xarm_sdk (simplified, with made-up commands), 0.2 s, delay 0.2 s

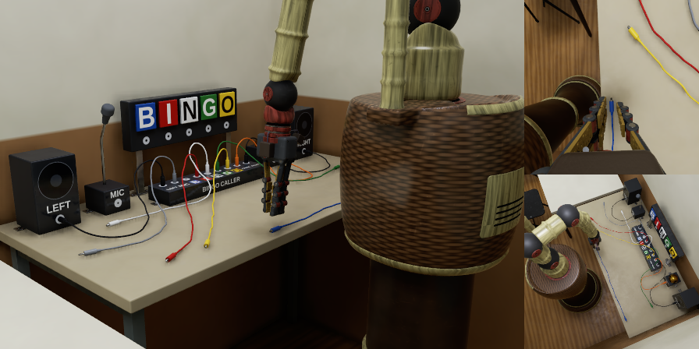R 313 200 852, -2 10 -99, 99 15 0, 20. Base. Camera -696 1089 1308, 73 -62 -27, -65 -76 0
arm.set_servo_cartesian([312.6, 199.5, 851.8, -179.9, -5.9, 98.7])
arm.set_gripper_position(131)
base.move(0.0, 0.0, 0.0)

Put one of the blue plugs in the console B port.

arm.set_servo_cartesian([315.5, 178.5, 825.4, -180.2, -2.8, 98.1])
